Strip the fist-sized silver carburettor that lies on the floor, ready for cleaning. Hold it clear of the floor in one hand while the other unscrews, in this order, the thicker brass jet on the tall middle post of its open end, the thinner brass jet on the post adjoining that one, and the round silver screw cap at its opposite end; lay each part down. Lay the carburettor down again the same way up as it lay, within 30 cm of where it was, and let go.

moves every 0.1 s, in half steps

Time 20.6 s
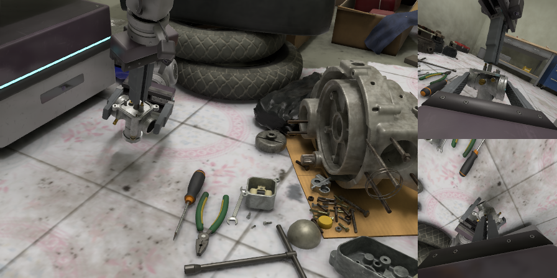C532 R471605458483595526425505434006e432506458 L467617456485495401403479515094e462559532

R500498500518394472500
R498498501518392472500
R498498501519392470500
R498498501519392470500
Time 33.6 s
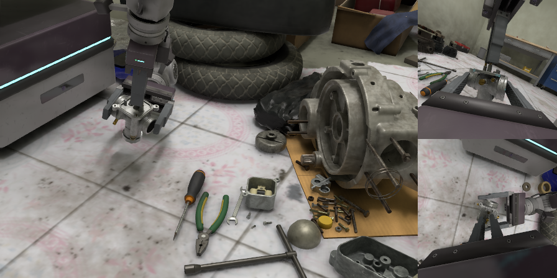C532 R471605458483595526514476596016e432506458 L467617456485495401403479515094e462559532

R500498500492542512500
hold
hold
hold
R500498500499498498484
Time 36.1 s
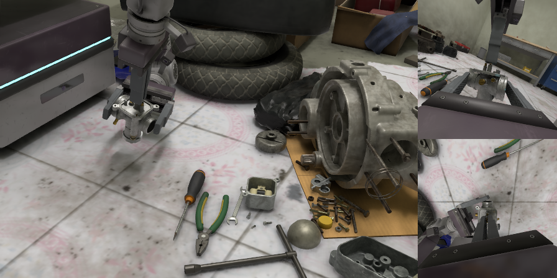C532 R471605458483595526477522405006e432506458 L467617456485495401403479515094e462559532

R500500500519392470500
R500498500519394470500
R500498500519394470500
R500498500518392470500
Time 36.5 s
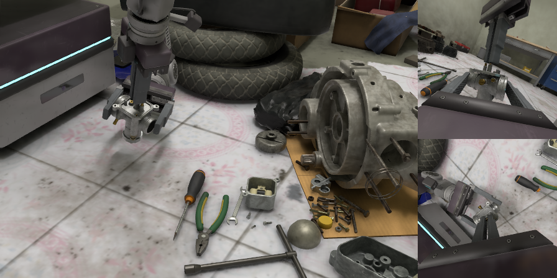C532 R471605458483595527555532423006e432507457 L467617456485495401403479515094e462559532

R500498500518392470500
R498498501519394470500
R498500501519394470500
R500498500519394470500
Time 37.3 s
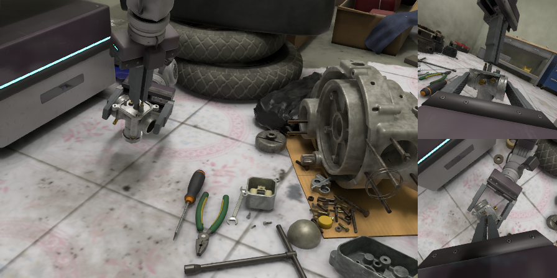C532 R471605458483595526575495566006e432506458 L467617456485495401403479516094e462559532

R498500501508458488500
hold
hold
hold
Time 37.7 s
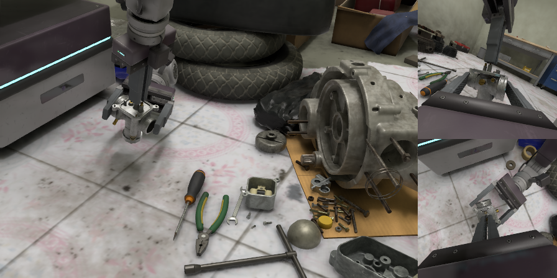C532 R471605458483595526561489578006e432506457 L467617456485496401403479516094e462559532

R500498500498500501510
hold
R498498501500500500500
hold
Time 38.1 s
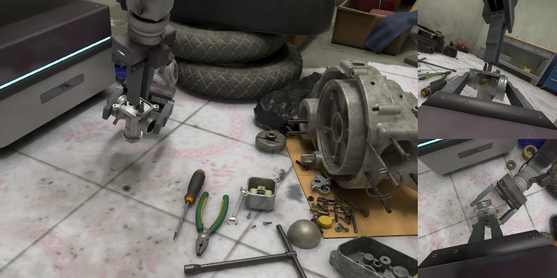C532 R471605458483595526561490578016e432506458 L467617456485495401403479515094e462559532

R500498500496524506500
R500498500488566518500
R500498500483596527500
R500498500480606529500
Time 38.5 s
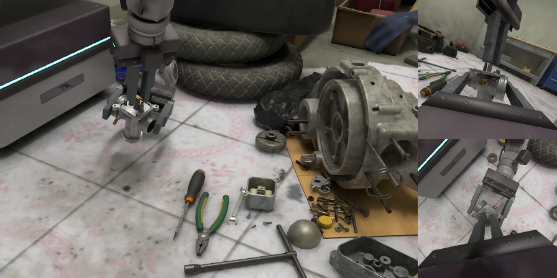C532 R471605458483595526588503547016e432506458 L467617456485495401403479515094e462559532

R500498500480608529500
R500498500481608530500
R498498501482608530500
R498500501480606529500
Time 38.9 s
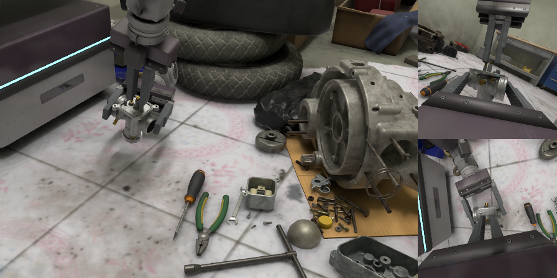C532 R471605458483595526587527459016e432506458 L467617456485495401403479515094e462559532

R500498500480606529500
R500498500481608530500
R500498500482608530500
R498498501482606530500
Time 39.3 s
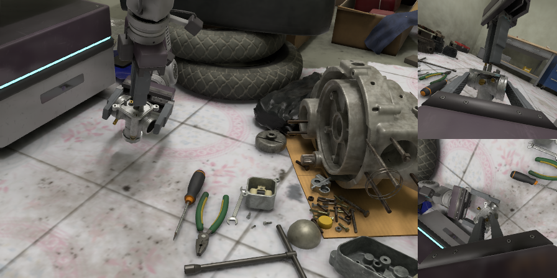C532 R471605458483595526524530408016e432506458 L467617456485495401403479515094e462559532

R498498501481606530500
R500498500480608529500
R500498500480608529500
R500498500482608530500
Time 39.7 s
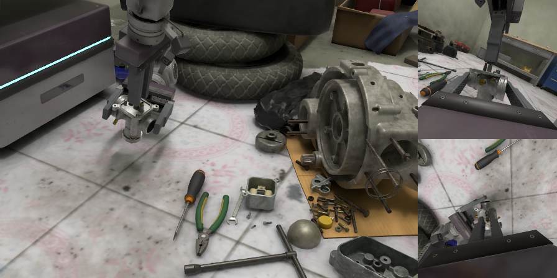C532 R471605458483595526445513417016e432506458 L467617456485495401403479515094e462559532

R500498500482606530500
R500498500480606529500
R498498501480608529500
R498498501481608530500
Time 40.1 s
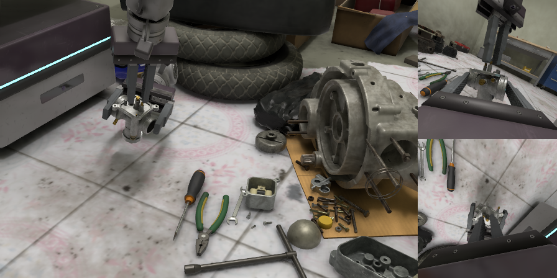C532 R471605458483595526402487482016e432506458 L467617456485495401403479515094e462559532

R500498500481606530500
R500498500480606529500
R500498500480608529500
R500498500482608528500
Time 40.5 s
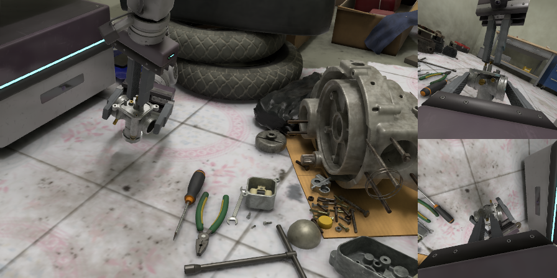C532 R471605458482595526424470558016e432506458 L467617456485495401403479515094e462559532

R500500500482608528500
R500498500480606529500
R498498501481606530500
R498498501481608530500
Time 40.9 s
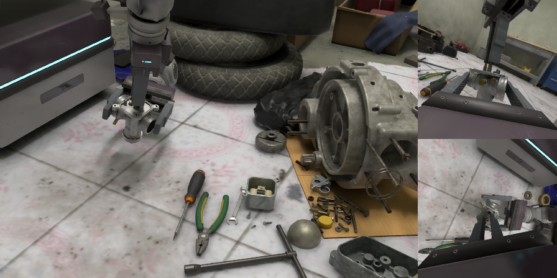C532 R471605458483595526496473596016e432506458 L467617456485495401403479515094e462559532

R500498500484584522500
R500498500491540510500
R500498500499510503500
hold
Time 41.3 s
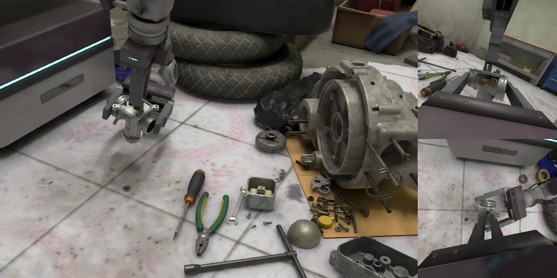C532 R471605458483595526525479594016e432506458 L467617456485495401403479515094e462559532

hold
R500498500500500500484
hold
hold
hold
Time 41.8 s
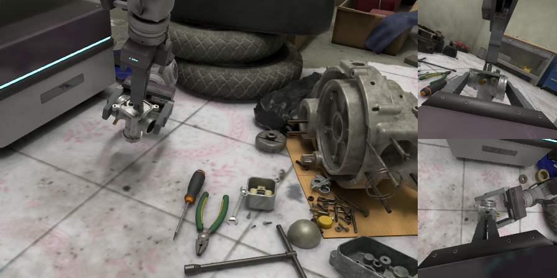C532 R471605458482595527525478594006e432507457 L467617456485495401403479515094e462559532

hold
hold
R498498501503476492500
R498498501511434480500
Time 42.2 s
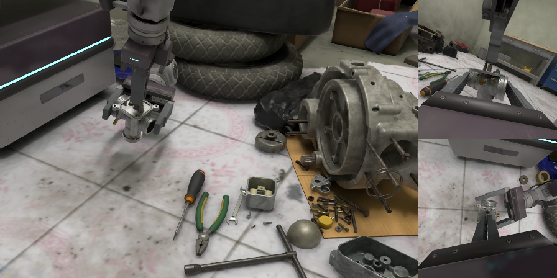C532 R471605458483595526518477596006e432506458 L467617456485495401403479516094e462559532

R498498501517404473500
R498498501518394472500
R500498500520394471500
R500498500520394471500
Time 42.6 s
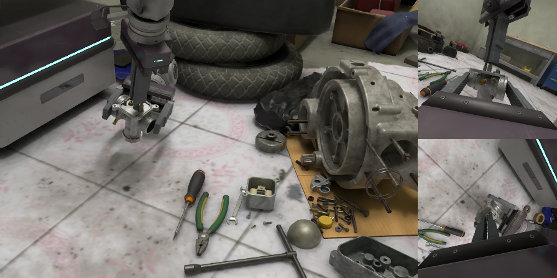C532 R471605458483595526445469577006e432506458 L467617456485495401403480515094e462559532

R500500500519392470500
R498498501519392470500
R498498501519394470500
R498498501519394470500
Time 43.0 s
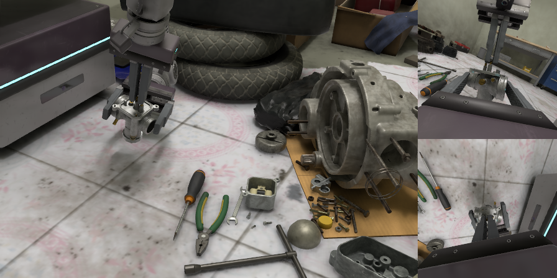C532 R471605458483595526404478519006e432506458 L467617456485495401403479515094e462559532

R500498500520392471500
R500498500518392472500
R500500500518394470500
R498498501519394470500
